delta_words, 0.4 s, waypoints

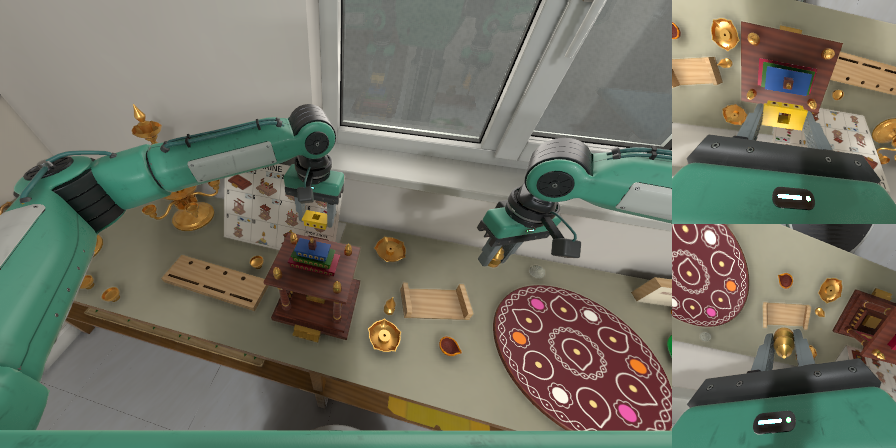R 310 444 322, -2 100 -1, -98 -2 -21, 28. L -45 446 433, -1 100 -1, -96 -1 26, 56. Base. Head 0 47. Camera 773, 0 73 68, 100 0 0

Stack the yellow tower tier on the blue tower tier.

R right 1 away 1 tipaway 0 close 28 L left 7 down 3 near 22 close 10 B500500500 E500500
